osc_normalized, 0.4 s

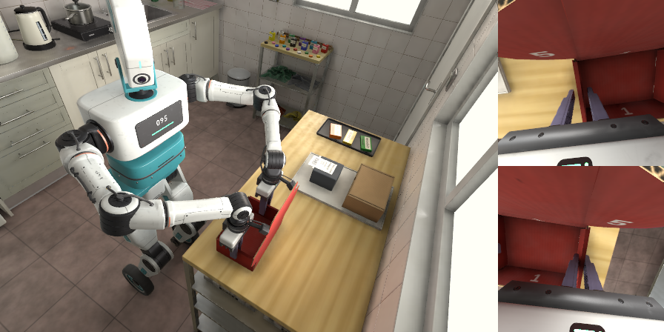R 535 -96 52, 0 2 -100, 6 -100 -2, 13. L 520 126 54, 0 0 -100, 6 -100 0, 32. Base. Camera 782 -527 932, -35 64 -69, 84 54 8

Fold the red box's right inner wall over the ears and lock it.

[0.018, 0.010, 0.000, 0.000, 0.000, 0.000, 0.95, -0.006, -0.031, 0.361, -0.001, -0.046, -0.028, 0.50, 0.000, 0.000, 0.000]
